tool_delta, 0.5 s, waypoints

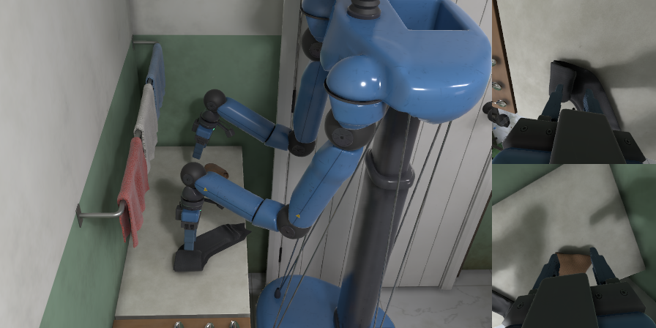R -145 1122 1516, -26 96 6, 22 0 97, 60. L -148 1172 1111, -7 96 -26, 5 27 96, 42. Base. Camera 2014, 1 62 79, 100 -2 0

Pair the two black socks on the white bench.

R500500500 L499452508437500497510 B500500500
